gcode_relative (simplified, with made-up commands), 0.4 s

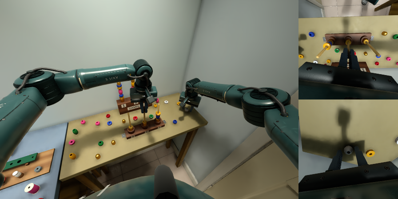R 653 -182 804, 19 -9 -98, 42 91 0, 37. L 488 73 933, 0 0 -100, -23 97 0, 7. Base. Camera 113 9 1328, 75 8 -65, 11 -99 0

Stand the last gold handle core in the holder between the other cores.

T1 G91 G1 X-0.2 Y-0.2 Z-6.2
T2 G91 G1 X0.1 Y-0.1 Z-4.0 A0.0 B0.0 C0.0 S0.0
